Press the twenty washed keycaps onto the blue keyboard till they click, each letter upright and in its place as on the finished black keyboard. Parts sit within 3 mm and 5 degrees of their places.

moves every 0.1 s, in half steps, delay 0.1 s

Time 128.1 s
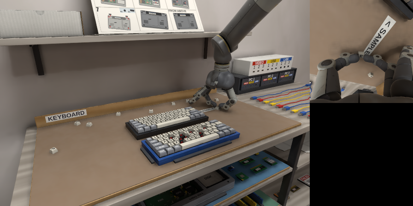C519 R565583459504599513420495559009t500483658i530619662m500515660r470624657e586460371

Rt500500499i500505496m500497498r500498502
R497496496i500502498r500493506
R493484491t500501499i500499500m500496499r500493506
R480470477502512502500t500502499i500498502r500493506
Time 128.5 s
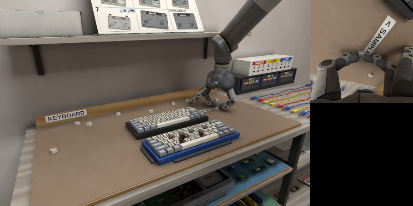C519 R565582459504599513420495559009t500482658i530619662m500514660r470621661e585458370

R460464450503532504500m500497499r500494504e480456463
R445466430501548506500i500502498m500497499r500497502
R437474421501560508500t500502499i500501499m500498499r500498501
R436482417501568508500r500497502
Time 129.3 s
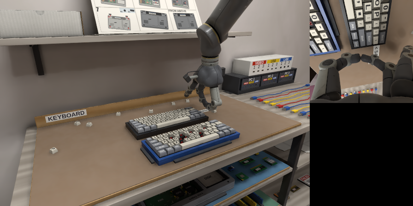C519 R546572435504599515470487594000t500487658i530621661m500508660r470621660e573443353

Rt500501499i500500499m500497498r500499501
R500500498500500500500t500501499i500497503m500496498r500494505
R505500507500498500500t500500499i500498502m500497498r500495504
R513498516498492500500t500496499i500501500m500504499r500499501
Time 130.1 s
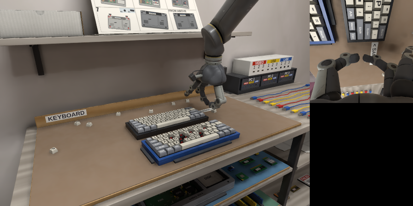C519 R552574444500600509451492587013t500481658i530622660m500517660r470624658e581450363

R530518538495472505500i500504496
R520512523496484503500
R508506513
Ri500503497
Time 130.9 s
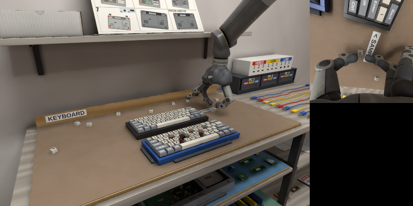C519 R558578451497600504436494577017t500479658i530621660m500519660r470625657e585456368

R500512500i500503497
R500518500
R500520500t500501500i500504496m500499500
R500516500t500505500m500495500
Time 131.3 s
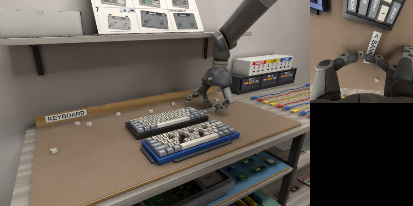C519 R558580451497600504436494577017t500479658i530620661m500519660r470625657e585457369

R500510500
Rt500504500m500495500
Rt500503500m500495500
Rt500499500m500499500
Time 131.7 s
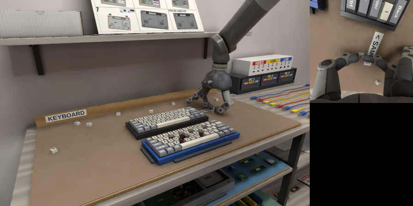C519 R558583451497600504436494577009t500483658i530620661m500515660r470625657e585458370

Rt500500499i500503497m500497498r500496503
R497492496i500501500r500494505
R493478491t500502499i500499500m500497498r500493506
R477464471498514500500i500499501m500497499r500493506
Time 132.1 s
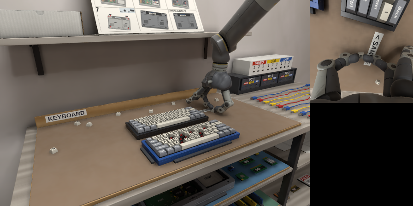C519 R558581451497600504436494577008t500482658i530619662m500513660r470620660e585457369

R457458444498536500500i500495504r500493505
R442460426498554498500i500494505r500496503
R434466415498566498500i500498502r500497502
R432474415498570498500r500497502e455456444
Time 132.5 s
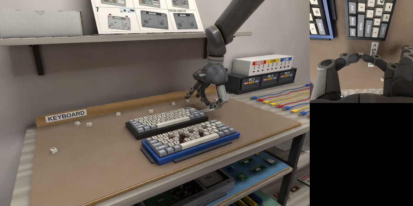C519 R550573440498600504458495591008t500482658i530615665m500514660r470613666e579448361

R434480417498572498500
R434486417498572500500
R432488417498572500500
R434490417498572498500
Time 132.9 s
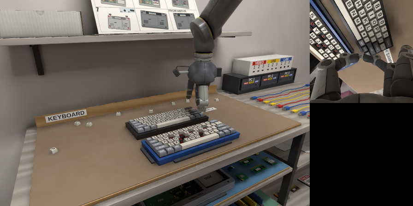C519 R533568419500600504519496598008t500482658i530614666m500514660r470611668e566438345

R434494417500572498500
R434500417500572500500
R434506415500570500500
R437512423500562498500
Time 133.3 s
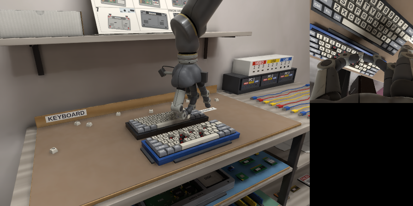C519 R518568400503600503568496573008t500482658i530614666m500514660r470611668e557434334

R445520432502550498500
R462524451502532500500
R482524474500514500500
R493518491
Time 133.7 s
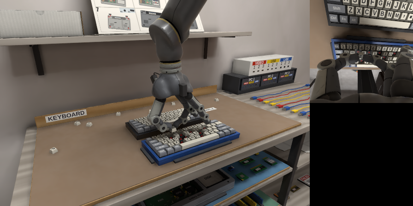C519 R508572386505600503588494547008t500482658i530614666m500514660r470611668e551435331

hold
hold
hold
hold
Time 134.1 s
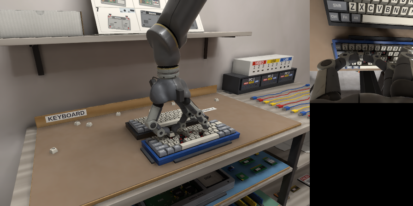C519 R508574386505600503588494547008t500482658i530614666m500514660r470611668e551435331

R500504502
R503508504500498502500
R503510504
R502510500e504504510
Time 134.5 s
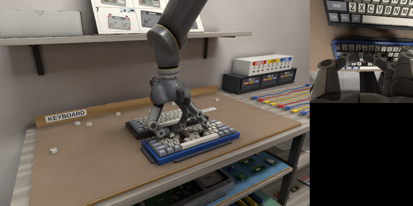C519 R508575386505600503588495547008t500482658i530614666m500514660r470611668e550435332

hold
R500504500m500498499
Rt500501500i500501500m500499500
R500500500t500499500i500501500m500501500
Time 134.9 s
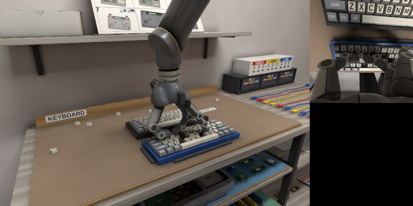C519 R508576386504600503588495548008t500482658i530614666m500514660r470611668e551436333

Rt500497500m500502500
hold
Rt500499500i500504497m500503500r500507495
Rt500498500i500507495m500504500r500510492
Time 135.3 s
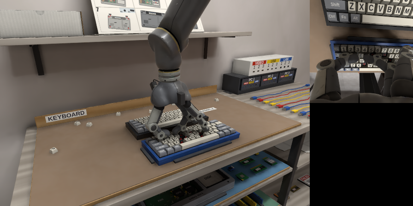C519 R508576386504600503588495548012t500480658i530615665m500515660r470611668e551436333

R500496500500500498500t500490500i500506495m500512500r500511492
R500492500501500496500t500486502i500506494m500515500r500508494
R500492500503500495500i500505496
R502492500t500493501r500502498
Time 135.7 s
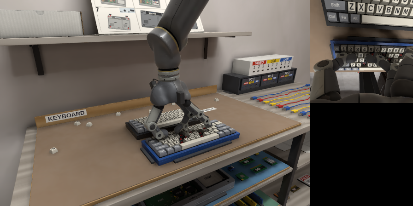C519 R508575386506600504588493548034t500471659i530622659m500528661r470624658e550436332

R502494500500502498500
Rt500499499
Rr500503497
Rt500500499
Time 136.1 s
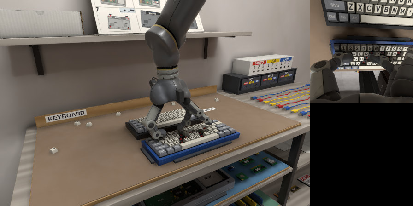C519 R508574386507600504588492547042t500466658i530625657m500532661r470622659e550436332

R502498502t500497500m500503500
R513490508502500498500t500494507m500511513
R526482514503500495500t500488515m500509514
R535478517503500495500t500488515
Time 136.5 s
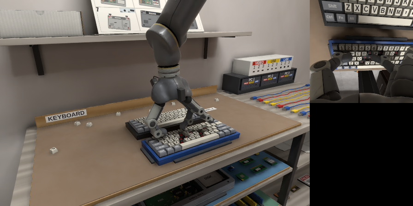C519 R511572388509599505588490547058t500460665i530625657m500542671r470622659e551435331

R537480518501500496500m500504505
R531486517501500496500t500495504
R520492513501500496500
R509498505t500502499
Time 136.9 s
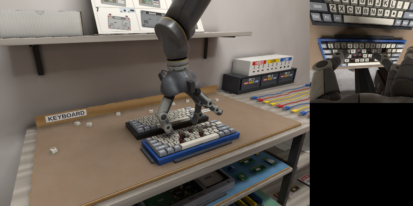C519 R518569392512599506588487547072t500450676i530625657m500545676r470622659e554433330

hold
R500506500t500502499
R500512500
R500522500
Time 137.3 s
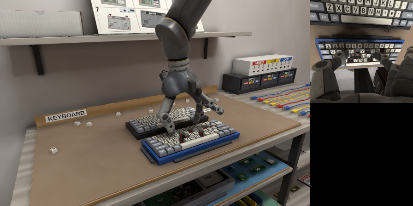C519 R518570392512599506587486547070t500452675i530625657m500546676r470622659e553434330

R500530500
R502536502
R504540501
R507538503t500495503
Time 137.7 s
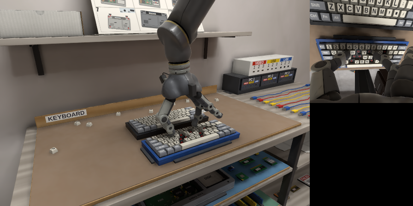C519 R517572391508600505587490548066t500457672i530625657m500546676r470622659e554434332

hold
Rt500493504
Rt500492504
R507530503t500492505
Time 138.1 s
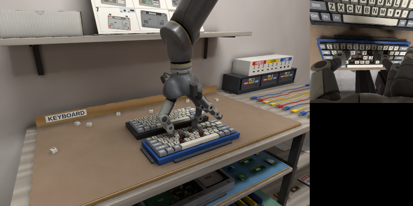C519 R518572392507600504588492548067t500456672i530625657m500546676r470622659e555434332

R504500501t500491505
R504472501t500498499m500495494r500503498
R500468498t500508489m500488484
R498478498t500512484m500489485
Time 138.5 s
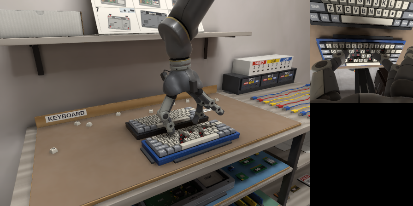C519 R518568392510599505588488547067t500452674i530625657m500542673r470623658e555434330

R484494499t500512486m500490491
R465500497500498500500t500508491m500491497
R434504490500492502500t500505496m500487499
R405508487498486502500t500503499m500493500
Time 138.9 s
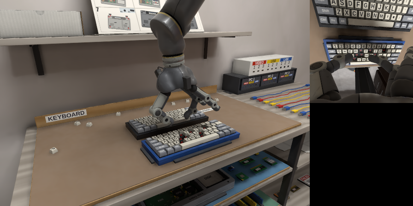C519 R513566391511599506587487548038t500467658i530625657m500528660r470625657e553433329

R384510486498482502500t500503501m500495500
R376512485499482504500t500505502m500497500e451532524
R376514483497480507500t500506501
R376514483497480507500t500505500
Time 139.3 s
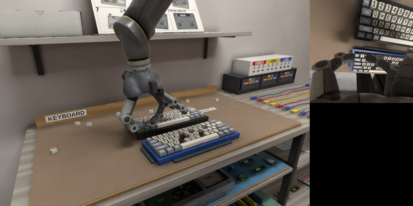C519 R483569387508600506578490561025t500472658i530625657m500520660r470625657e540441334

R374514481499480506500t500505500
R374516483499480506500t500504500
R374516483499480506500t500500499
R374516483499480506500t500501499i500498502m500497499r500497503
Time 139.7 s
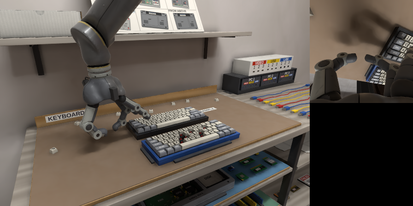C519 R458572383504600505570493571020t500476658i530625657m500519660r470625657e529449337

R376516483499480508500t500502500i500500499m500499500r500501500
R380516484499480508500t500502500i500499500m500498499r500499501
R395514488501484506500t500502500i500501499m500501500r500501499
R413514489501488504500i500503497
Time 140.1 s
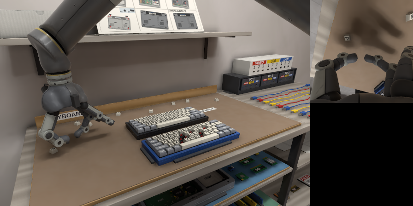C519 R431576379500600504558497581017t500478658i530620661m500518659r470623659e515464338

R441510495i500503497m500501501r500503497
R465506499501498504500i500505496
R486502500i500503497
R496500501
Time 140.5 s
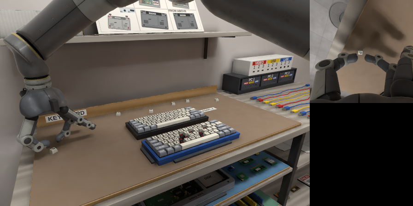C519 R419578378498600505555497584018t500478658i530621661m500519660r470622659e506476338

Ri500505496r500504496
Ri500505496
hold
R500508500i500503497
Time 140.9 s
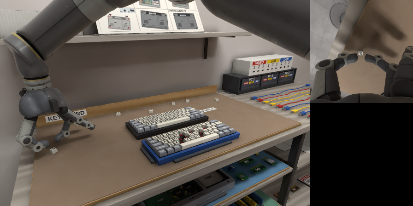C519 R419578378498600505555497584017t500478658i530623659m500519660r470622659e506476338

R500516500
R500520502
R500518502t500504500m500496500r500502498
R500512500t500505500m500495500
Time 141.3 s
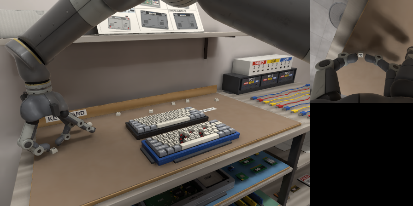C519 R419582378498600505555497584016t500479658i530625657m500518660r470622659e505478338

R500506500m500495500
Rt500504500m500495500r500503497
Rt500503500m500495500
Rt500499500m500499499
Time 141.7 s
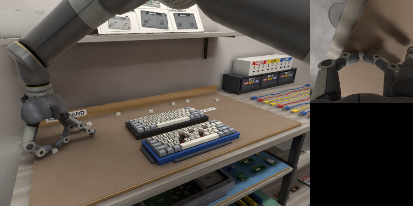C519 R419582378498600505555497584007t500483658i530625657m500513661r470621661e505478338

Rt500500498i500496504m500497497r500502498
Ri500493506r500499500
R502500500t500502499i500493506m500496499r500499501
R514496502500494500500t500503499r500499500e514486510
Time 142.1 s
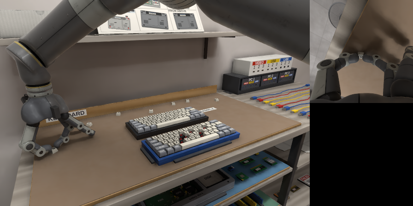C519 R419582378498600505555497584008t500482657i530620661m500513660r470617664e505478338

R531490505500486500500i500495503r500501499
R563484512500468498500i500496503
R590480518500450498500i500495503r500495503
R607478522500440498500
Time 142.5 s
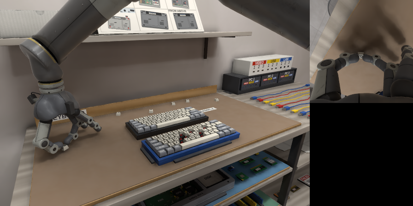C519 R432580381497600504533497594007t500482658i530614666m500513661r470616664e515467342

R615480523502436498500i500497502m500496498r500495503
R617482522502438498500
R619482522500444498500
R619482524500450498500e590452516
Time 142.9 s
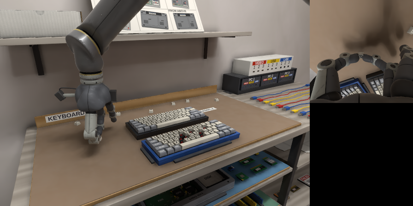C519 R458575386496600505485495599007t500482658i530611667m500513661r470611667e535452346

R619484522500456498500
R619486522500464498500
R619486524500470498500
R619488524498482498500
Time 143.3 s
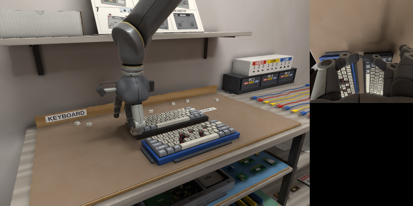C519 R485572391495600504457494590007t500482658i530611667m500513661r470611667e554442346

R619488524498492498500
R617490522
R617494522498500500500
R619498524
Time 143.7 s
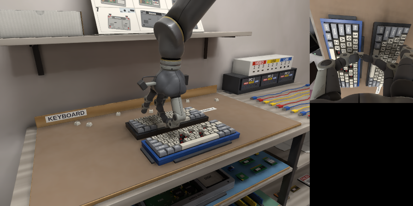C519 R511570396494600503453494588007t500482658i530611667m500513661r470611667e568436342

R617500524
R598506519
R579514514
R550518510500500500500e526504510
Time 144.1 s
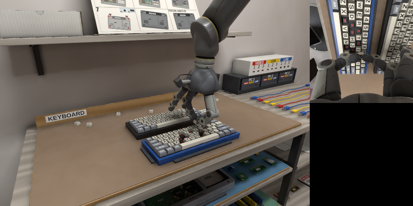C519 R534571401494600503453495588007t500482658i530611667m500513661r470611667e577434340

R525518506
hold
R500504500
hold
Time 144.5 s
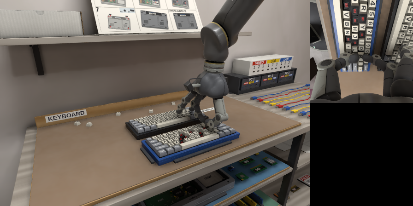C519 R537574402493600503453495588007t500482658i530611667m500513661r470611667e579435341

hold
R498504502
R498508502
R500510502
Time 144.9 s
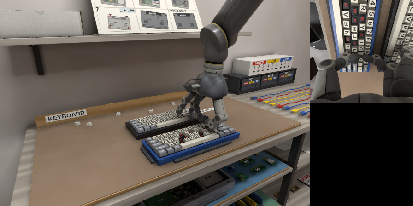C519 R537575402494600503453495588007t500482658i530611667m500513661r470611667e579435342

R500508500500502500500
R500504500
R500502500t500501500m500497498r500499501
R500502500m500499499r500500501
